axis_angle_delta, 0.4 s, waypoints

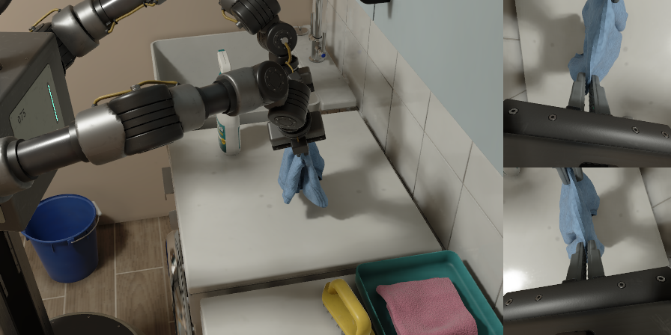R 675 72 201, 12 50 -86, 97 13 21, 5. L 661 183 201, 23 -15 -96, -97 -13 -21, 8. Base. Camera 686 -1033 995, -9 79 -61, 100 9 -3

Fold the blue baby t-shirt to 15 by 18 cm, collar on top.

right position: -0.1 0.1 -0.1; rotation: 0.22 -0.97 0.13 0.1; gripper: 0.2
left position: 0.0 -0.1 0.0; gripper: 0.8
base: 0.0 0.0 0.0
